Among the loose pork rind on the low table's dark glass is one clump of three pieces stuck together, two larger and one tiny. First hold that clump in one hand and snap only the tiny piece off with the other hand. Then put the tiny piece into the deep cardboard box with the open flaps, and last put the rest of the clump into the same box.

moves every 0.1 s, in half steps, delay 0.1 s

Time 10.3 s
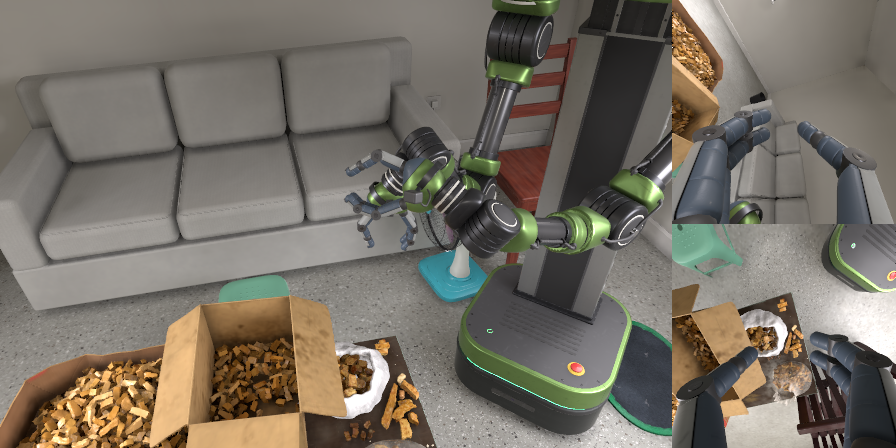C537 R520677465500600500600500498057t500462645i512536647m488536647e578679516 L502618432404512526500409541029t500524645i512478646m488478646e628653449

R501558501e501554501 L504560502e500554500
R501552501e499552499 L504552502e500552500
R503552500e499552499 L503550500e499552499
R503552500e499554499 L503552500e499552499
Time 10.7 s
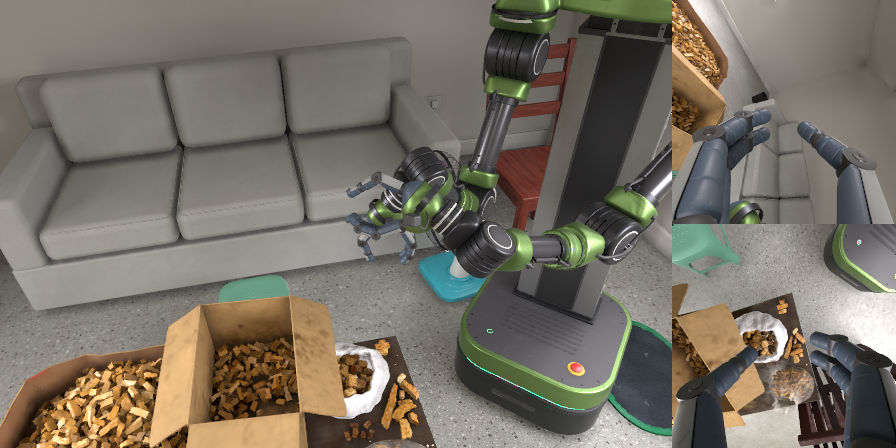C537 R520688465500600500600500498057t500462645i512536647m488536647e578688516 L502629432404512526500409541029t500524645i512478646m488478646e629663449

R503554500e499554499 L503554500e499552499
R503552500e499552499 L503552500e500552500
R503550500e499552499 L503550500e500552500
R501552501e499552499 L503550500e500552500
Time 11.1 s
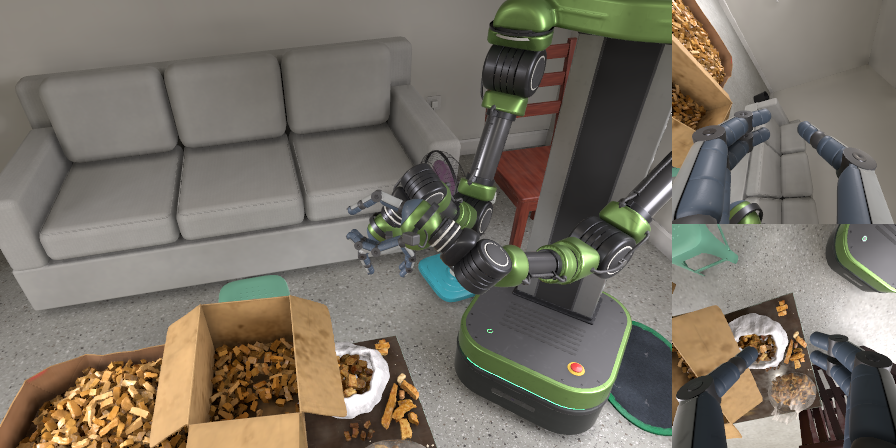C537 R520698465500600500600500498057t500462645i512536647m488536647e578698516 L502638431404512526500409541029t500524645i512478646m488478646e629672449

R501550501e499552499 L504550502e499552499
R501552501e499552499 L504552502e500552500
R503550500e499552499 L501550501e500550500
R503552500e500552500 L501552501e499550499
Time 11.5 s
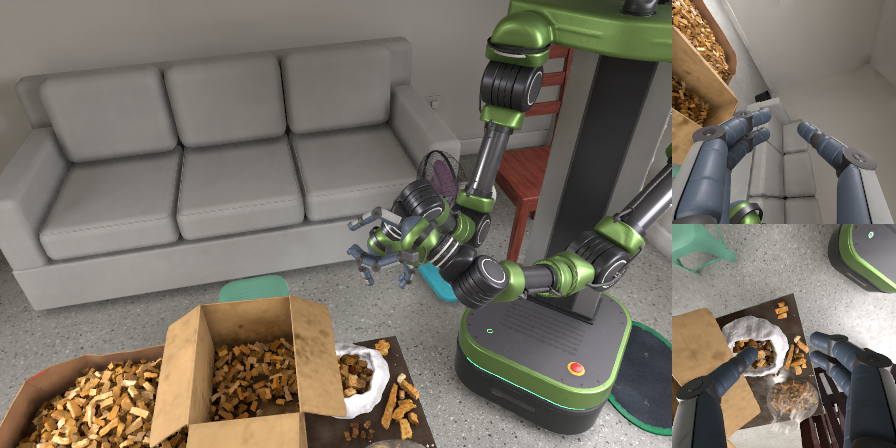C537 R520707465500600500600500498057t500462645i512536647m488536647e578707516 L502648431404512526500409541029t500524645i512478646m488478646e629681449

R503550500e499550499 L501550501e499550499
R501548501e499550499 L503548500e500550500
R501550501e499550499 L503550500e500550500
R501548501e499550499 L503548500e499550499
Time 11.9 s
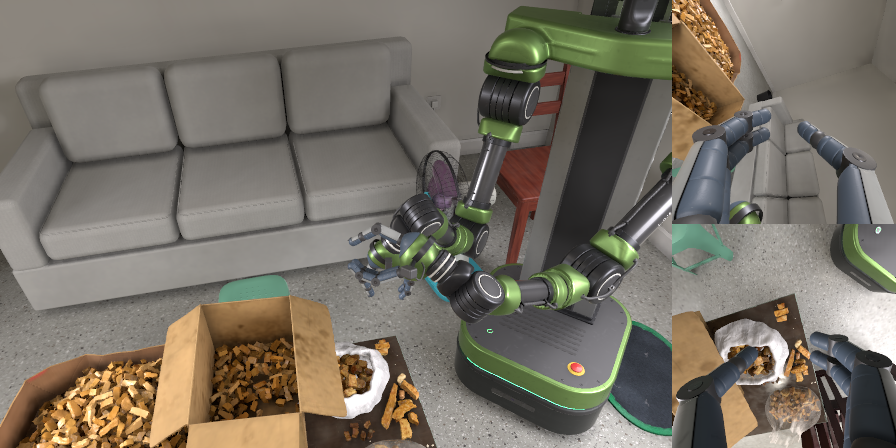C537 R520716465500600500600500498057t500462645i512536647m488536647e578716516 L502657432404512526500409541029t500524645i512478646m488478646e629690449

R503550500e499552499 L503550500e500552500
R503550500e499552499 L503550500e500552500
R503552500e499552499 L503550500e500552500
R503550500e499552499 L503550500e500552500
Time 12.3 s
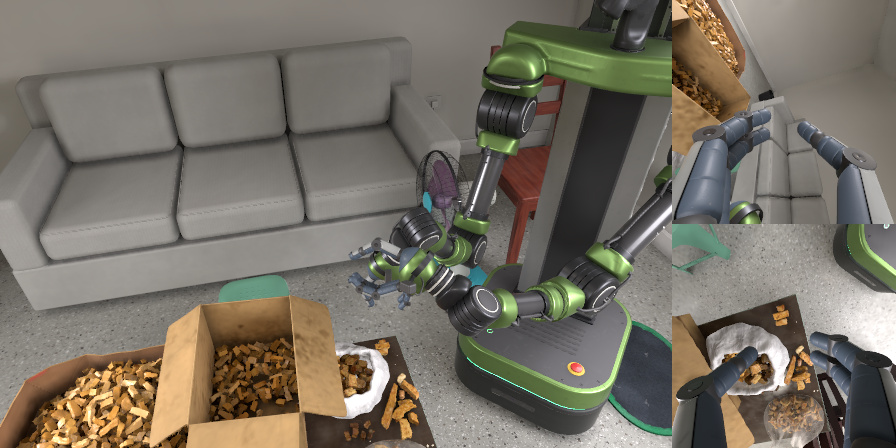C537 R520725465500600500600500498057t500462645i512536647m488536647e578725516 L502666431404512526500409541029t500524645i512478646m488478646e629700449

R501552501e499552499 L503550500e500552500
R501552501e499552499 L503552500e500552500
R501550501e499552499 L503550500e500552500
R503550500e499552499 L501550501e500552500
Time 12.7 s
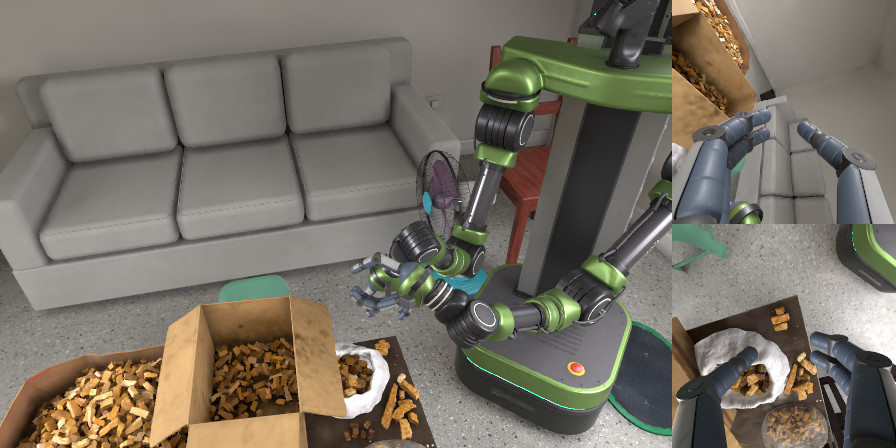C537 R520733465500600500600500498057t500462645i512536647m488536647e578735516 L502674431404512526500409541029t500524645i512478646m488478646e629709449

R501550499e499552499 L501550501e500552500
R501552499e499552499 L501550501e500552500
R500548500e497550497 L503548500e500552500
R501542501e495548494 L503542500e499550499
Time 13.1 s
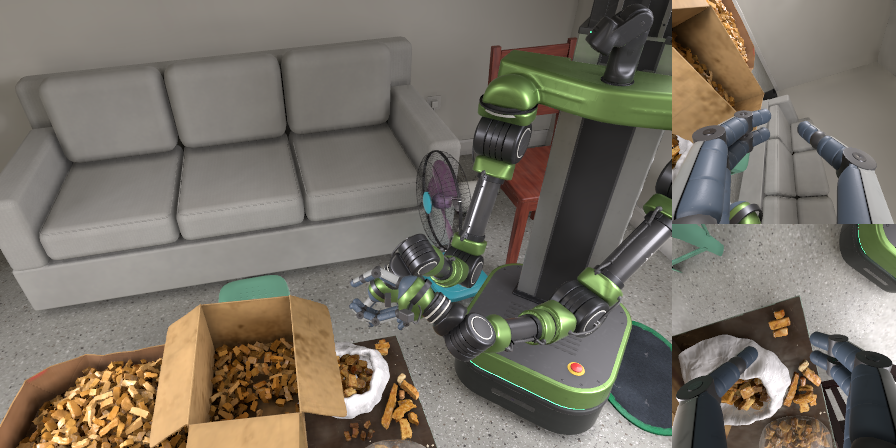C537 R520744465500600500600500498057t500462645i512536647m488536647e578744516 L502684432404512526500409541029t500524645i512478646m488478646e628718449

R501532501e493542493 L503532500e499542499
R503522500e496530496 L503522500e499530499
R503512500500500500500 L503512500
hold
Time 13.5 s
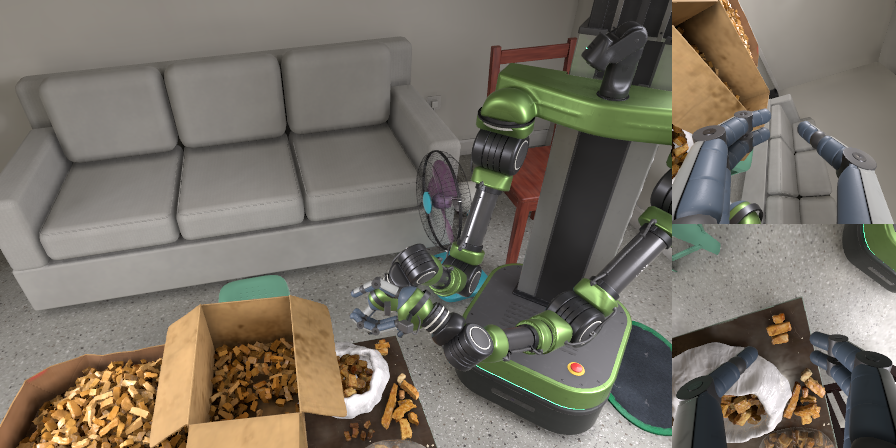C537 R520750465500600500600500498057t500462645i512536647m488536647e577752515 L502691431404512526500409541029t500524645i512478646m488478646e628726449

hold
hold
R500500500
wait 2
R500508500500496500500
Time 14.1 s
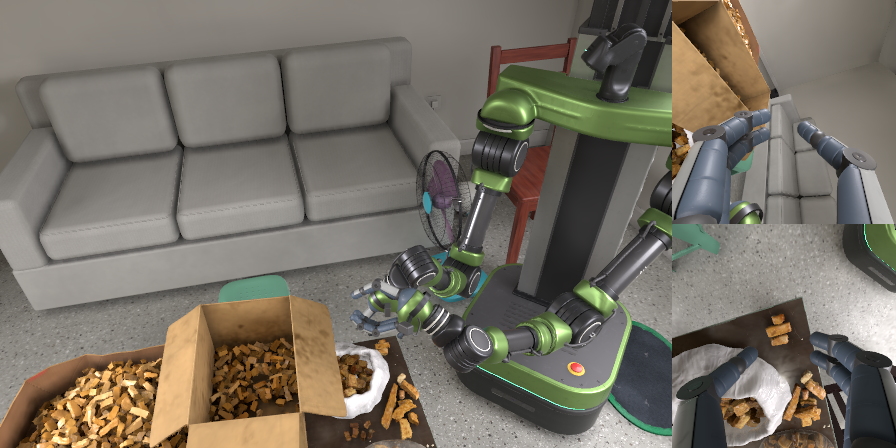C537 R520751465500600500600500499057t500462645i512536647m488536647e577752516 L502692431404512527500409541029t500524645i512478646m488478646e628726449

R497518500500492500500
R496536501500486500500
R494548500500484500500
R496554501500486500500
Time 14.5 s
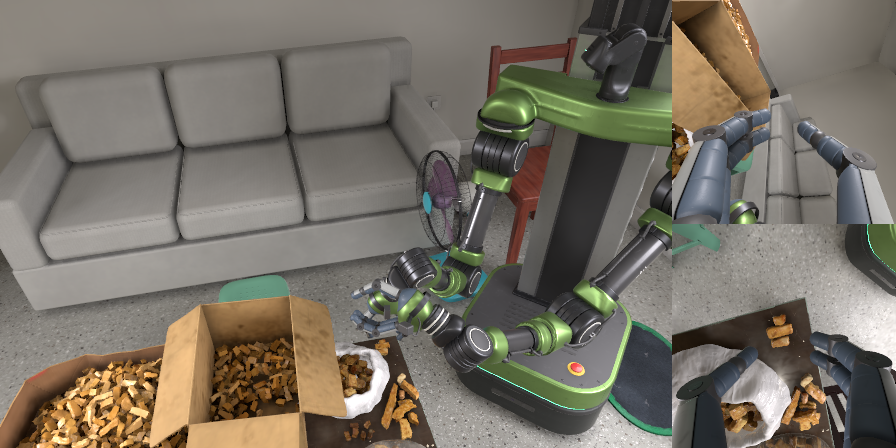C537 R519754465500600500600500503057t500462645i512536647m488536647e578753517 L502692431404512527500409541029t500524645i512478646m488478646e628726449

R497550500500490500500
R499536501
R500524500
hold
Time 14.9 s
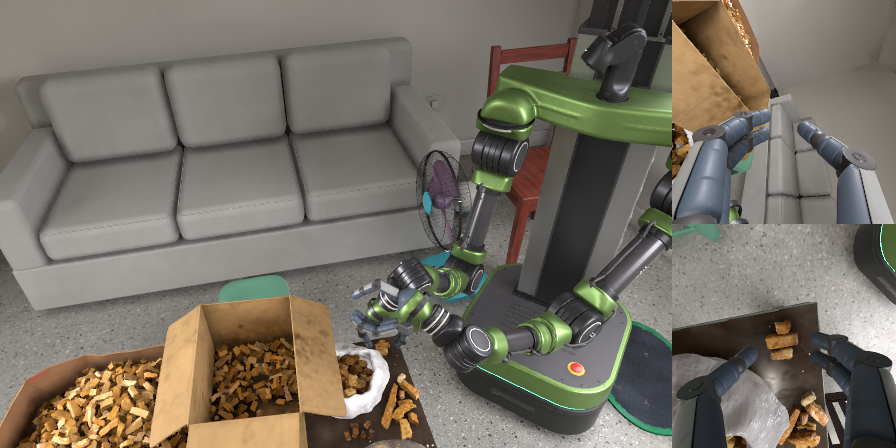C537 R518762465500600500600500509057t500462645i512536647m488536647e581755522 L502692431404512527500409541029t500524645i512478646m488478646e628726449

hold
hold
hold
hold
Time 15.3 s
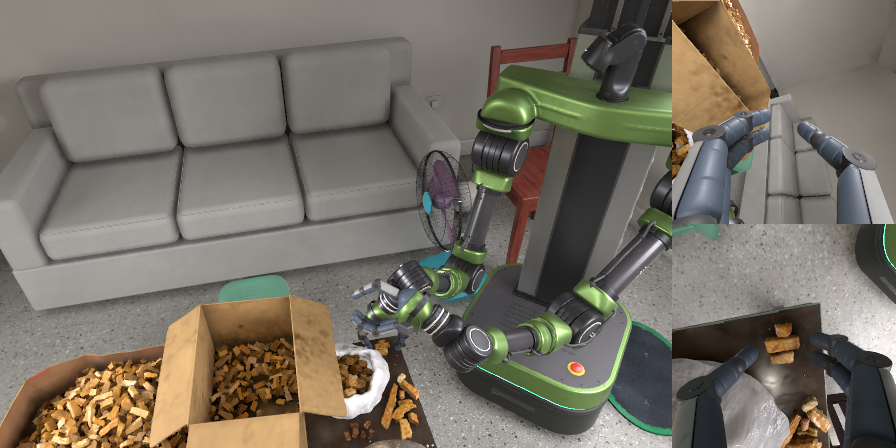C537 R518764465500600500600500510057t500462645i512536647m488536647e582755522 L502692431404512527500409541029t500524645i512478646m488478646e628726449

hold
R500498500
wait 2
R500500500
R499506499500498500500
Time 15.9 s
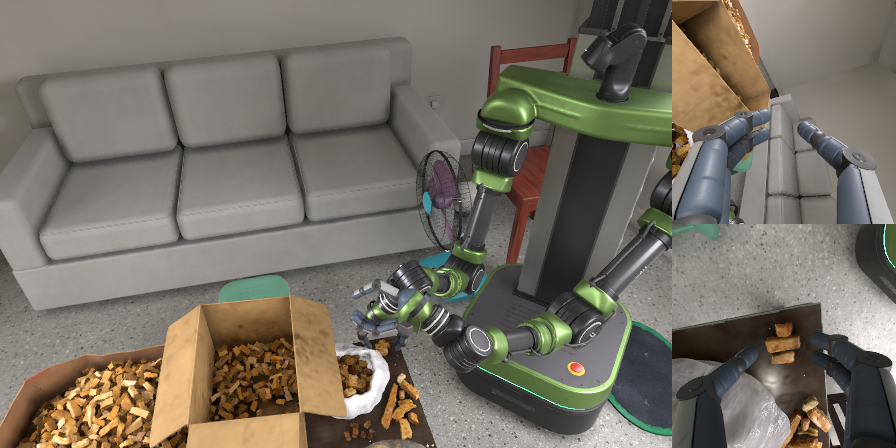C537 R518764465500600500600500510057t500462645i512536647m488536647e582755522 L502692431404512527500409541029t500524645i512478646m488478646e628726449

R500510497
R501510499
R501510499
R501510501
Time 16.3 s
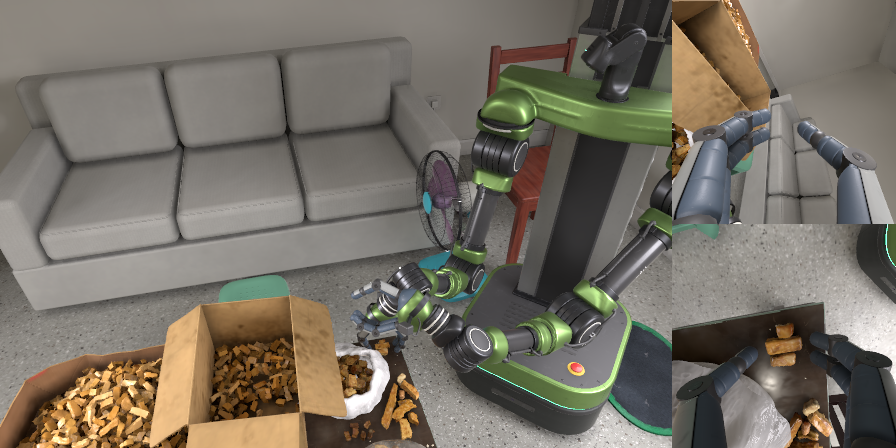C537 R518766465500600500599500510057t500462645i512536647m488536647e582756523 L502692431404512526500409541029t500524645i512478646m488478646e628726449

R501510501
R501498501
hold
Rm500501500
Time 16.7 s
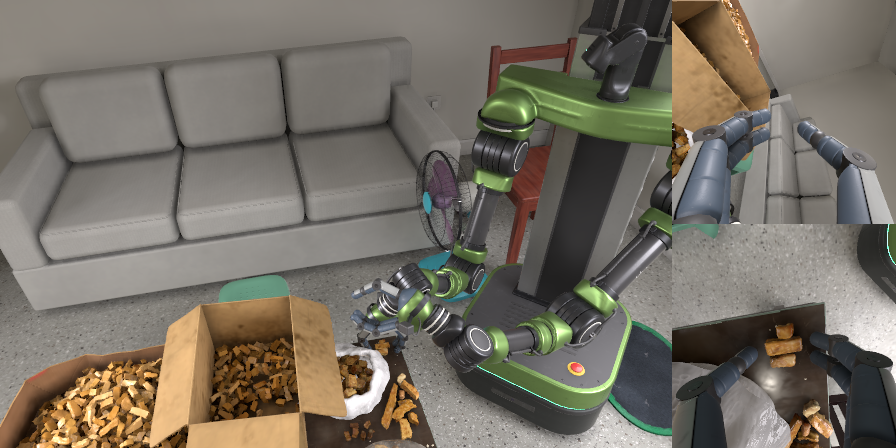C537 R518766465500600500599500511058t500462645i512537646m488536646e582756523 L502692431404512526500409541029t500524645i512478646m488478646e628726449

hold
hold
hold
Rt500505500i500495500m500495500
hold
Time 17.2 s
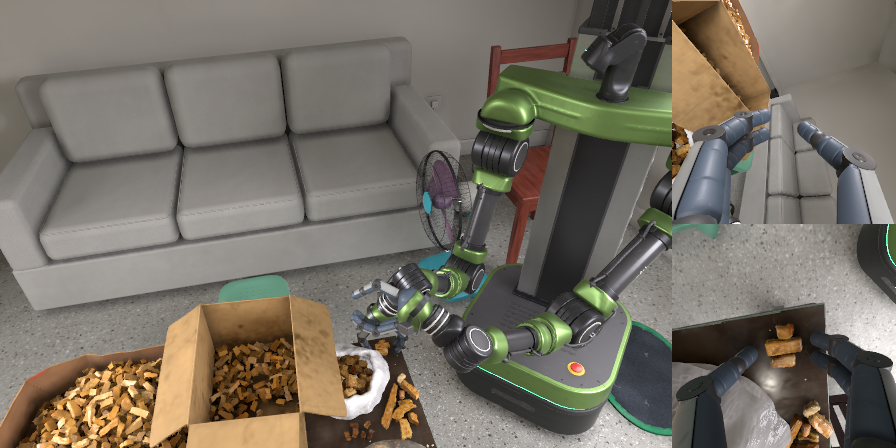C537 R518766465500600500599500510058t500462645i512537646m488537646e582756523 L502692431404512526500409541029t500524645i512478646m488478646e628726449

R501500499t500505500i500495500
Rt500505500i500495500m500495500
Rt500505500i500495500m500495500
Rt500505500i500495500m500495500
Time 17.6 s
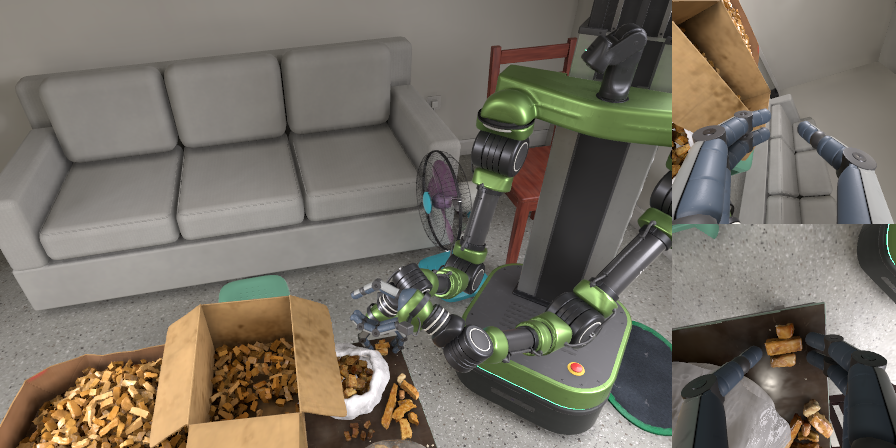C537 R518766465500600500599500510047t500468645i512531647m488532646e582756523 L502692431404512527500409541029t500524645i512478646m488478646e628726449

Rt500505500i500495500m500495500
R501502501t500505500i500495500m500495500
Rt500505500i500495500m500495500
R501500501t500505500i500495500m500495500
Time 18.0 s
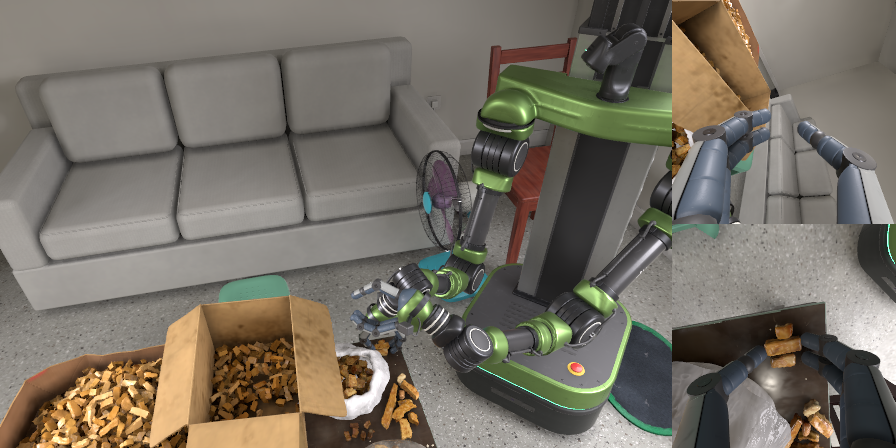C537 R518766465500600500599500510036t500473645i512526646m488526646e582756523 L502692431404512527500409541029t500524645i512478646m488478646e628726449

Rt500500501i500499500m500495500
Rt500499500m500495500
Rm500495500
Rm500495500
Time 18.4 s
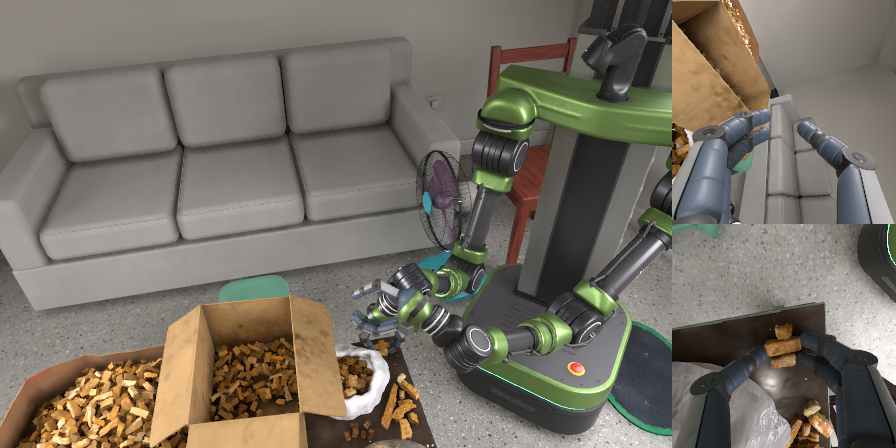C537 R518766465500600500599500510032t500474646i512525647m488520646e582756523 L502692431404512526500409541029t500524645i512478646m488478646e628726449

Rm500495500
Rm500495500
Rt500501500m500499500
Rt500504499i500497499m500499499
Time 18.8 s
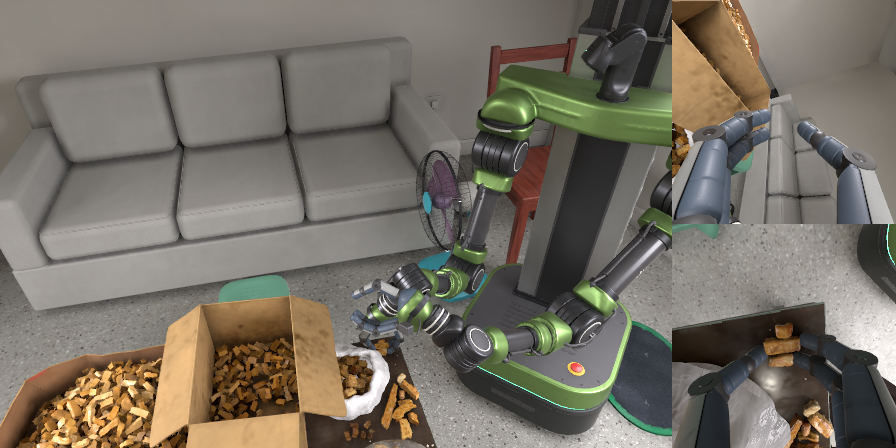C537 R518766465500600500599500510030t500473645i512525647m488516647e582756523 L502692431404512526500409541029t500524645i512478646m488478646e628726449

Rt500507498i500494498m500497498
Ri500495499
Ri500495499
hold
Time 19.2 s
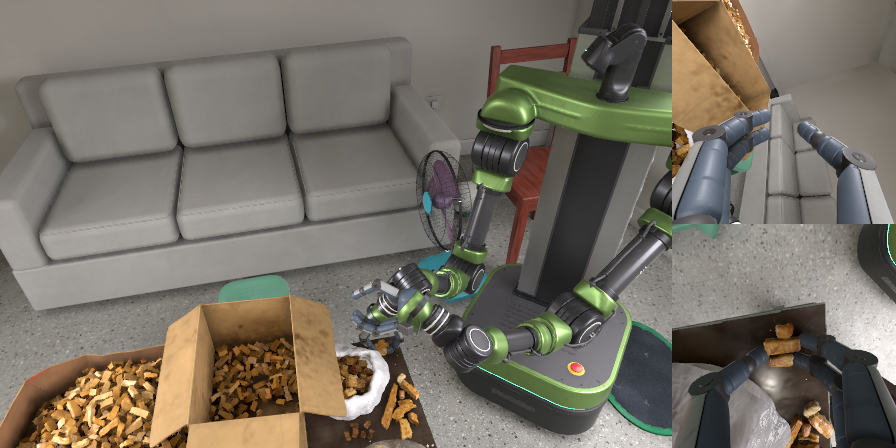C537 R518766465500600500599500510028t500475645i512524646m488516646e582756523 L502692431404512527500409541029t500524645i512478646m488478646e628726449

hold
R503492500
R501480499499500501500
R499458496496502501500t500504499i500496499
R495436494489506502500t500503500m500498500
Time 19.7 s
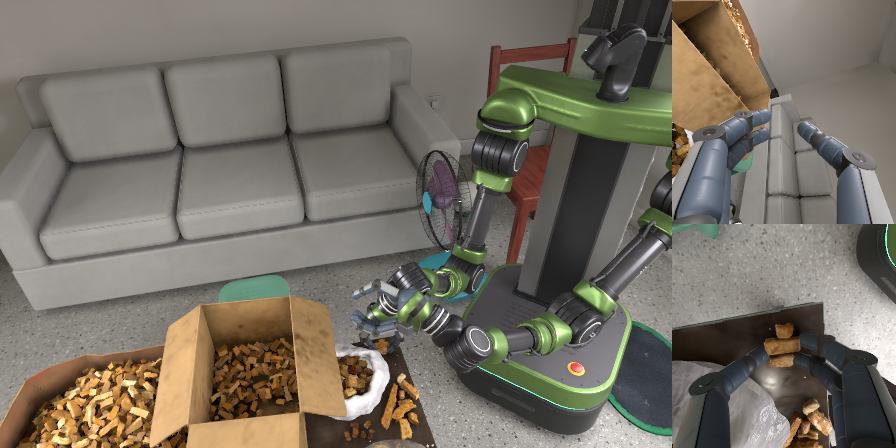C537 R518765465500600500599500510028t500475645i512524646m488516646e582756523 L502692431404512527500409541029t500524645i512478646m488478646e628726449

R489414488481514504500
R485400481474520505500i500497500 L501498501
R482392478469526505500t500504499
R481390479466528504500 L500498500
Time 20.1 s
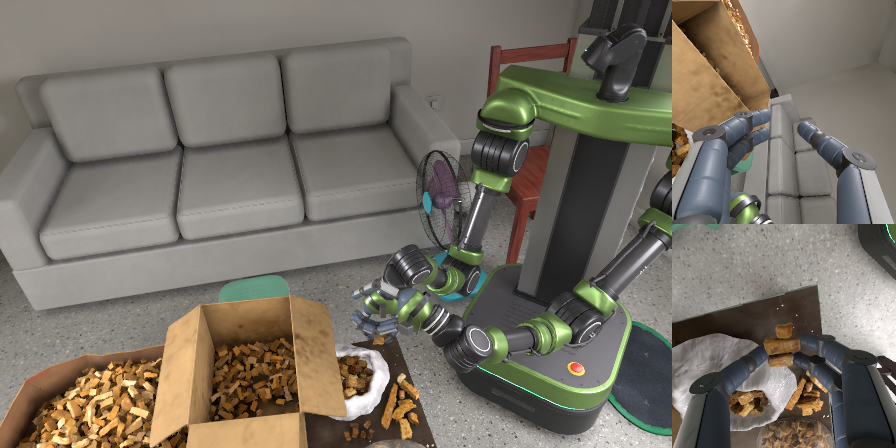C537 R516750462498599488600503502028t500475645i512524646m488516646e578753518 L502692431404512526500409541029t500524645i512478646m488478646e628726449

R479392481465528503500i500496499m500497499
R478394482463528501500 L500498500500498500500
R476400486463528501500
R472406488462528500500
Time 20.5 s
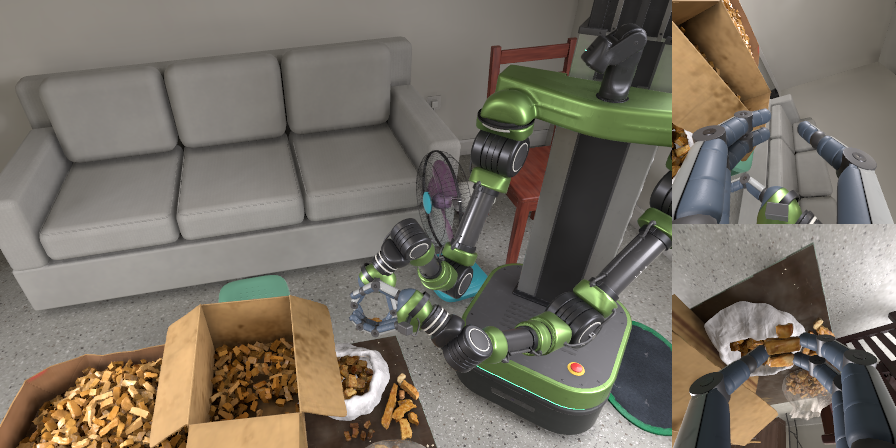C537 R512734458493595470599503486028t500475645i512524647m488516646e570748512 L502692431404512526500409541029t500524645i512478646m488478646e628726449

R468414489463526499500 L501498501
R464422490462526497500
R456432491463528496500 L500498503501500501500
R452442493463528493500 L499498501
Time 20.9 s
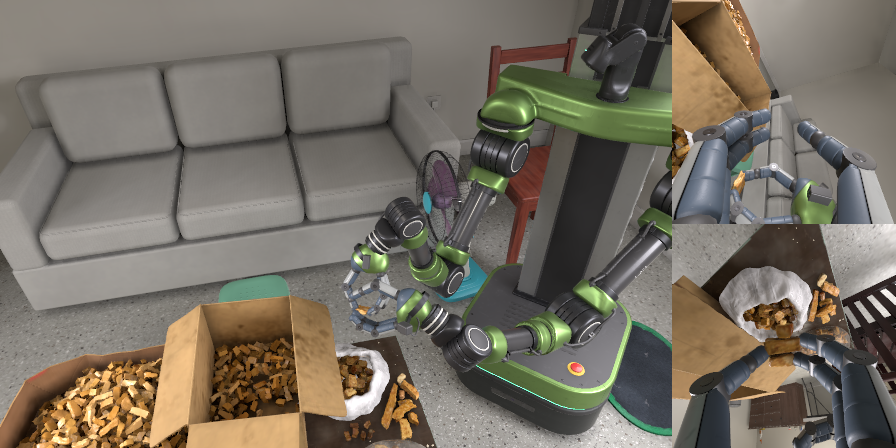C537 R506717456486585449595496468028t500475645i512524647m488516646e562743508 L502692431404512526499409541029t500524645i512478646m488478646e628726449

R445452494465528492500 L499500501501498501500
R439460494466528490500
R435470495466528487500
R434478496468528486500 L500498500
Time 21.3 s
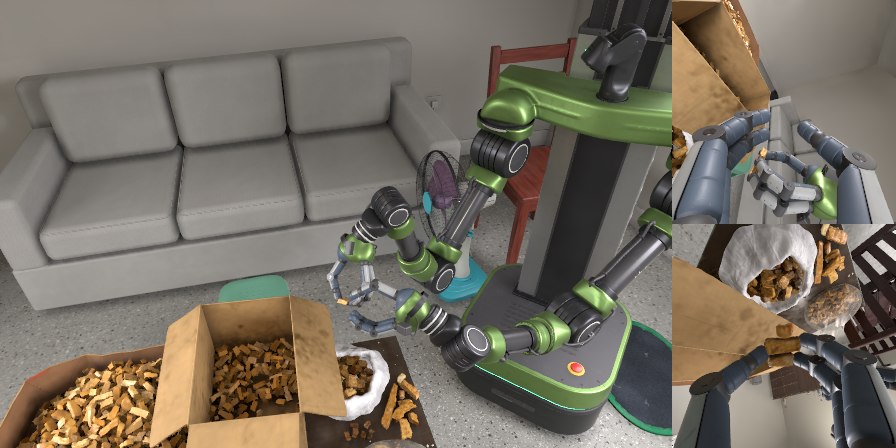C537 R497709454481575437588485456028t500475645i512524647m488516646e556739509 L501692432404512525500408540029t500524645i512478646m488478646e628726449

R432484498467528485500 L499498501500498500500
R432488498467528485500 L499498501
R434492499468528483500
R436496499470528482500 L500498500
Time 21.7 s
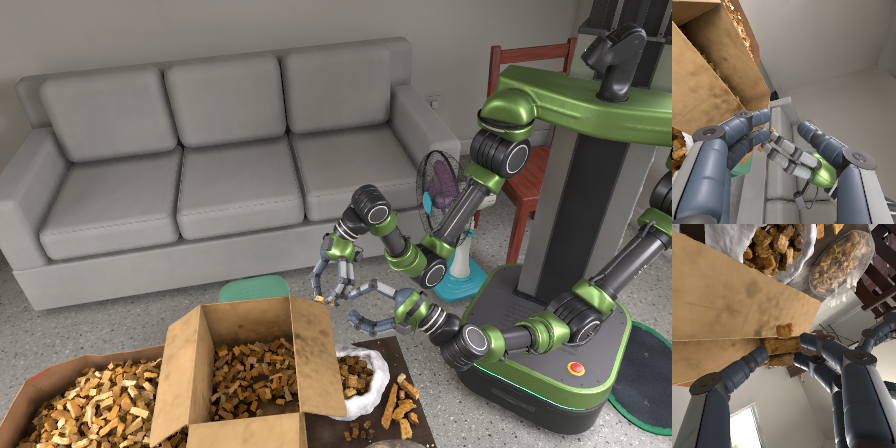C537 R484706453476563426578467447028t500475645i512524647m488516646e550737511 L501692432404512524499408540029t500524645i512478646m488478646e628726450

R438498501470528482500 L499500501500498500500
R441500501468528480500
R445500502468528480500 L499500501501498501500
R448500499470528479500 L499498501501498501500
